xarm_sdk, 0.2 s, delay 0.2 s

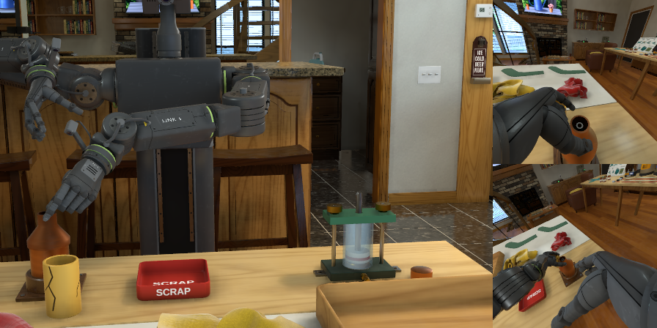R 432 -213 290, 34 70 -62, 72 -62 -31, 81, tips 13 -10 103, 18 89 104, 3 90 105, -11 90 102, -24 88 86. L 628 -200 151, 11 -67 -74, -99 -14 -2, 38, tips 13 -6 104, 12 -75 105, 6 -38 58, -8 -34 50, -18 -34 46. Base. Camera 1762 72 447, -98 7 -19, 8 100 -1
right.set_servo_cartesian([432.1, -213.4, 290.2, -153.7, -46.0, 29.5])
right.set_gripper_position(850)
right.move_thumb(12.5, -10.3, 103.3)
right.move_index(17.7, 89.0, 104.3)
right.move_middle(3.3, 89.6, 105.3)
right.move_ring(-10.5, 89.9, 102.2)
right.move_little(-23.7, 87.8, 85.8)
left.set_servo_cartesian([628.5, -200.3, 150.8, -178.6, -42.5, -83.0])
left.set_gripper_position(403)
left.move_thumb(12.8, -5.8, 104.2)
left.move_index(12.1, -75.2, 105.1)
left.move_middle(5.8, -37.9, 57.7)
left.move_ring(-8.2, -34.4, 50.4)
left.move_little(-18.2, -33.6, 46.0)
base.move(0.0, 0.0, 0.0)

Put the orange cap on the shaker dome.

right.set_servo_cartesian([432.0, -213.2, 290.2, -153.7, -46.0, 29.5])
left.set_servo_cartesian([636.1, -121.0, 175.3, -178.1, -42.8, -80.2])
left.set_gripper_position(387)
left.move_thumb(12.5, -5.8, 104.5)
left.move_index(12.1, -73.2, 105.0)
left.move_middle(5.6, -36.8, 62.3)
left.move_ring(-8.1, -33.1, 54.0)
left.move_little(-17.3, -32.5, 49.4)
base.move(0.1, 0.2, 0.0)
